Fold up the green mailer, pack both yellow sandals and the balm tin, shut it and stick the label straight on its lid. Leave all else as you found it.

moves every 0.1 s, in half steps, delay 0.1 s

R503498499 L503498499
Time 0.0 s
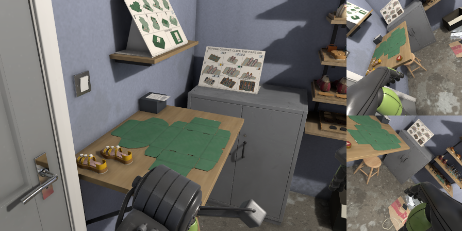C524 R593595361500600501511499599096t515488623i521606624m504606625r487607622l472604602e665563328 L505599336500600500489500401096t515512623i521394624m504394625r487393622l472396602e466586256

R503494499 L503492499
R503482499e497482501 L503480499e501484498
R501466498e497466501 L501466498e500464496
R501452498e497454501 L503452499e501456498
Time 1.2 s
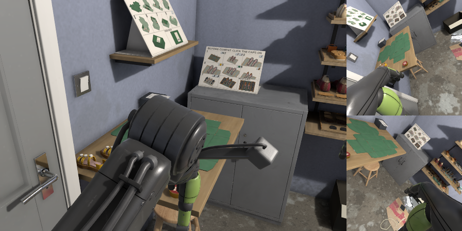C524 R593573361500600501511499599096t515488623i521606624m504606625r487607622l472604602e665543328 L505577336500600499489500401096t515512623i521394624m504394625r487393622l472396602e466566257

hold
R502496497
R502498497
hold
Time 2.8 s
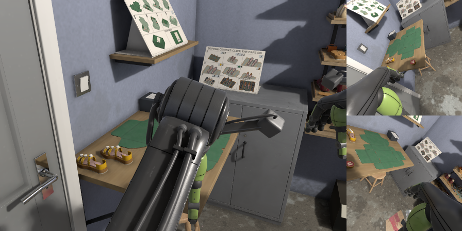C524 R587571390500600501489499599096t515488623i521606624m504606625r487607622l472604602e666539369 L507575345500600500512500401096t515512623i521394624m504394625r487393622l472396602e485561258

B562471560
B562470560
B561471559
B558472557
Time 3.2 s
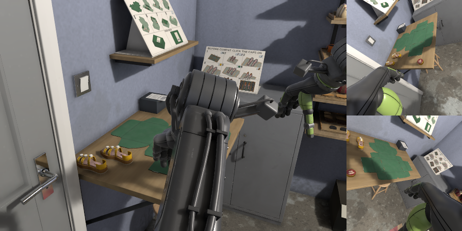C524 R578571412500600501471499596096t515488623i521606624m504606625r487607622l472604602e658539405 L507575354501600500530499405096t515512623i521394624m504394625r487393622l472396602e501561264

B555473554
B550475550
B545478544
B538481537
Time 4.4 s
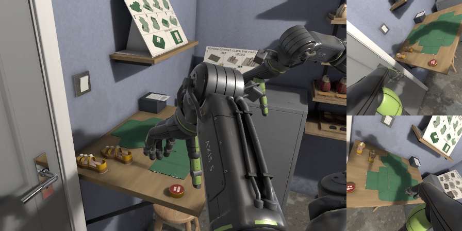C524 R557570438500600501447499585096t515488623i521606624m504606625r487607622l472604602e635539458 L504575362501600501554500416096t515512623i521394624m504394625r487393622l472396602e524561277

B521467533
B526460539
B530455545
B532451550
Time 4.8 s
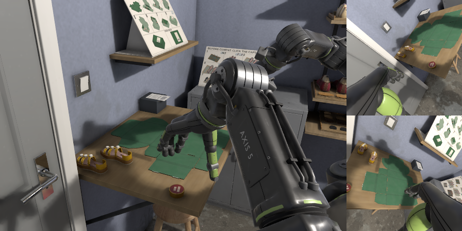C524 R557571449499600501438499579096t515488623i521606624m504606625r487607622l472604602e633539473 L513575368500600500562500422096t515512623i521394624m504394625r487393622l472396602e538561283

B535447554
B537444556
B538443557
B538443558
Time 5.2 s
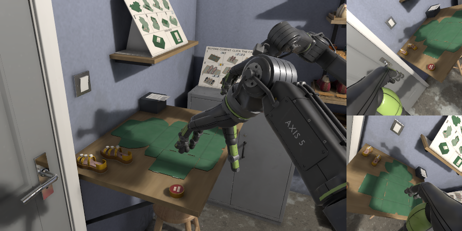C524 R554571461500600501426499567096t515488623i521606624m504606625r487607622l472604602e624539497 L523575374501600500575500433096t515512623i521394624m504394625r487393622l472396602e562561295

B538443558
B537445556
B535447554
B532451550
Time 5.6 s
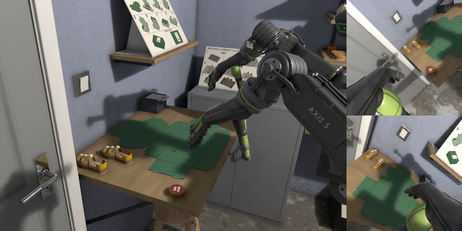C524 R544572474501600501416500554096t515488623i521606624m504606625r487607622l472604602e611539522 L529576383502600500585499447096t515512623i521394624m504394625r487393622l472396602e585561312

B528456544
B524461537
B520468531
B516476525
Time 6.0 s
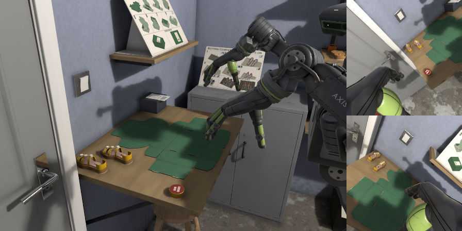C524 R544570485499600500409499543096t515488623i521606624m504606625r487607622l472604602e600538542 L540574392500600500591500458096t515512623i521394624m504394625r487393622l472396602e603561328

B512484517
B506492509
hold
hold
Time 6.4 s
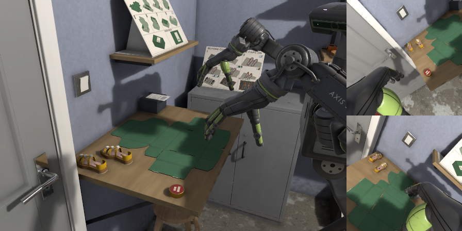C524 R539571487500600500408500538096t515488623i521606624m504606625r487607622l472604602e593538548 L539575394501600500593499462096t515512623i521394624m504394625r487393622l472396602e608561335

hold
hold
hold
hold
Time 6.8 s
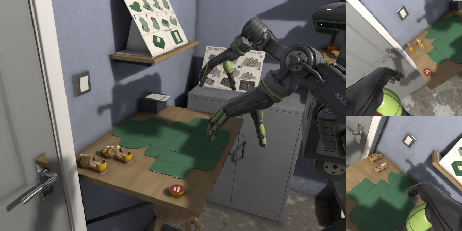C524 R540570486499600501408499538096t515488623i521606624m504606625r487607622l472604602e593538548 L540575393501600500593500462096t515512623i521394624m504394625r487393622l472396602e608561335

hold
hold
hold
R506500501t505503501i500503499 L503500502
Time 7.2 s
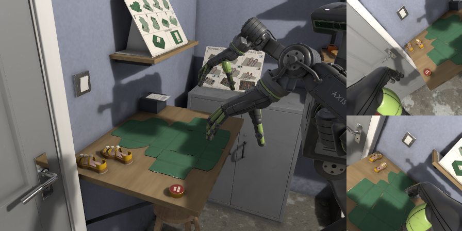C524 R540571486499600500408499539096t515488623i521606624m504606625r487607622l472604602e593538548 L540575394501600500593499462096t515512623i521394624m504394625r487393622l472396602e608561335

Rt534524502i501513494m500508499r500503499 L502500504
R502502504t557554489i503522488m500522494r499512496l498504497
Rt554581469i505532477m500536486r497525488l494507495
Rt518590453i505526479m500533484r496528483l491513489
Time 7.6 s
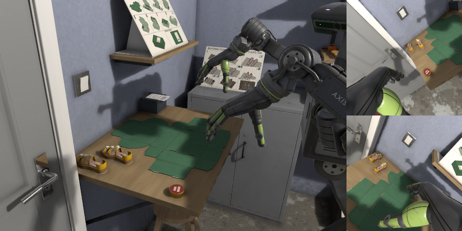C524 R540571486499600500408499538086t560520621i523620617m504621623r487614619l471605602e593538549 L540575394501600500593499462096t515512623i521394624m504394625r487393622l472396602e608561335

Rt487569460i503515486m501522486l490516486
Ri501506493m501512489r498510492l493512489
Ri500504495m500507493r499508492
Rt492505498r499507493l499503497
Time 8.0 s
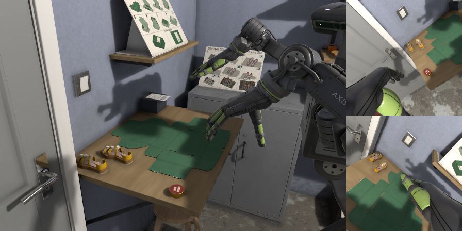C524 R540571486499600500408499538028t561601575i526638603m505651605r483639604l461620590e593538549 L540575394501600500593499462096t515512623i521394624m504394625r487393622l472396602e608561335

Rl500500499
R506504499495500497500
R509512494487500494500t501500500
R512520488479500492500l499504495e487518494
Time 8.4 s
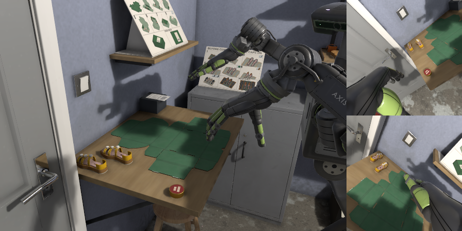C524 R540571486501600498408502538027t556604574i526639602m504654602r483645597l461618591e593539549 L540575394501600500593499462096t515512623i521394624m504394625r487393622l472396602e608561335

R518524483471500487500e488522500
R523528474462502481500e488528504
R527528467454504476500t498500500e488536509
R532524463445508471500e489544514
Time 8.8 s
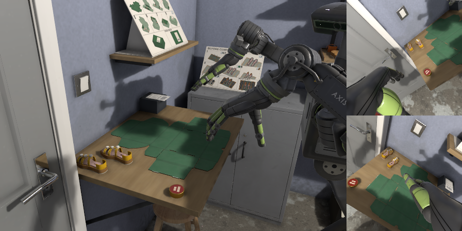C524 R543577480512596474409521537028t557603574i526639602m504654602r482645597l461620589e593543553 L540575394501600500593499462096t515512623i521394624m504394625r487393622l472396602e608561335

R538516460437512466500e493548519
R540506459431516460500e495556523
R540490461425520454500e497564524
R537474466420524446500t500501500e504566528
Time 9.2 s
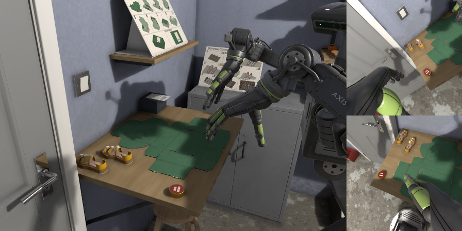C524 R551579469530567432424560525028t555604574i526640602m504654602r482645597l461620588e594553561 L540575394501600500593499462096t515512623i521394624m504394625r487393622l472396602e608561335

R529458476417530440500e510566530
R515442491415536432500e512570526
R498432511413538423500e518578528
R479430534410540417500t501499500e525578527
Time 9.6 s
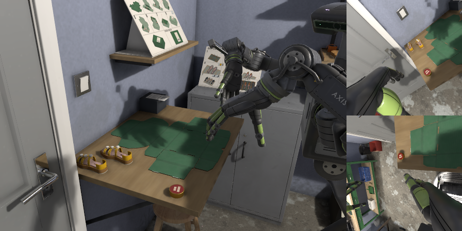C524 R555566463525499403463592489027t556604574i526640602m504653602r482645597l461621588e599567570 L540575394501600500593500462096t515512623i521394624m504394625r487393622l472396602e608561335

R461434560412542411500e533572527
R444450588413542404500t500500501e538572523
R430472610414542400500e543570522
R422500628415542398500e544568516
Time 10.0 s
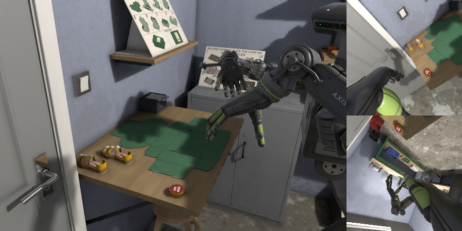C524 R543551478472439426512575434028t556604574i526640602m504653602r482645597l461621588e610583579 L540575394501600500593499462096t515512623i521394624m504394625r487393622l472396602e608561335

R420534641416540397500e547562512
R429566646416538397500e551550513
R443598646419538399500
R462624639422536401500
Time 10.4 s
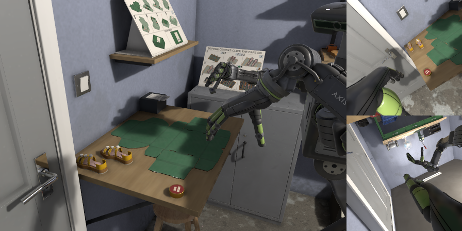C524 R524561511412457481519505402028t556604575i526640602m504653602r482645597l461621588e624595584 L540575394501600500593499462096t515512623i521394624m504394625r487393622l472396602e608561335

R485640627425536405500
R507652610428536407500
R530656593434534413500e545516504
R547650576440532418500e539514501
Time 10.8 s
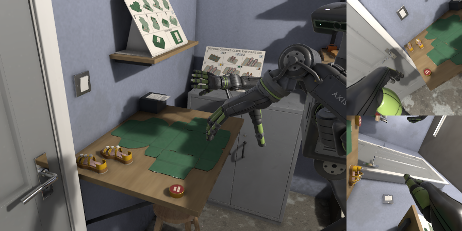C524 R521594538404526512476452415028t555604575i526640602m504653602r482645597l461621588e640601587 L540575394501600500593499462096t515512623i521394624m504394625r487393622l472396602e608561335

R560640558444530423500
R570626543449528431500
R574610532456526438500e523504500
R575594523464524445500e515506498
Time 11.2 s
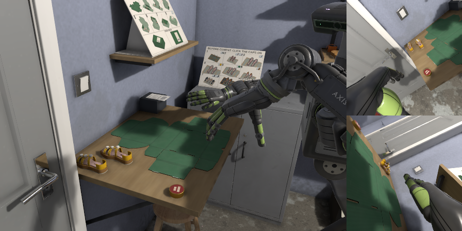C524 R535626550436577509432449447028t555604575i526640602m504653602r482645597l461621588e653601589 L540575394501600500593499462096t515512623i521394624m504394625r487393622l472396602e608561335

R572576513469520451500e511508497
R563560508476516459500e505510496
R552544504480512467500
R540532503486510477500
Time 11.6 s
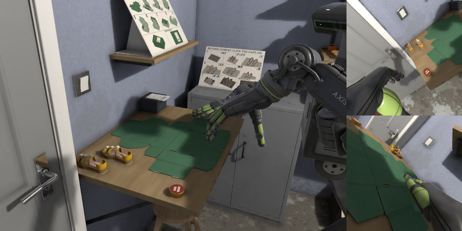C524 R550642552466594497411467468028t555604575i526640602m504653602r482645597l461621588e660600589 L540575394501600500593499462096t515512623i521394624m504394625r487393622l472396602e608561335

R527520502492506486500
R513508501497502493500
R506502501
hold
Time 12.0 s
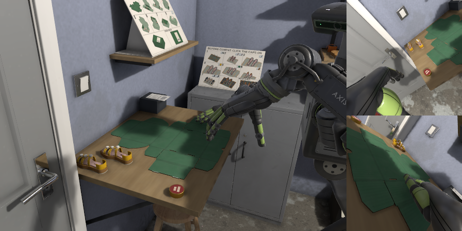C524 R555646551475597493407474473028t555604575i526640602m504653602r482645597l461621588e662599589 L540575394501600500593499462096t515512623i521394624m504394625r487393622l472396602e608561335

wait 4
R504500505
hold
hold
hold
Lt507496501i500497499m500499500
Lt537474501i501491496m500491499r500496499
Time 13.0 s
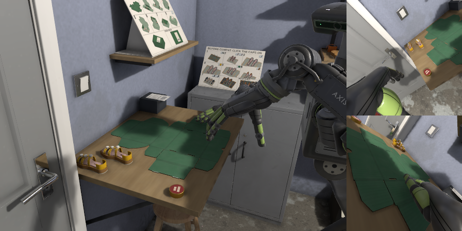C524 R555645552475597493407474473028t555604575i526640602m504653602r482645597l461621588e662599589 L540575394501600500593499462096t515512623i521394624m504394625r487393622l472396602e608561335

Lt558443487i503475486m500478495r499487495l497496497
Lt552417467i505469479m500461482r497472485l494491493
Lt513410453i505469475m500464479r495469480l490484486
Lt487436462m500480487l491484485
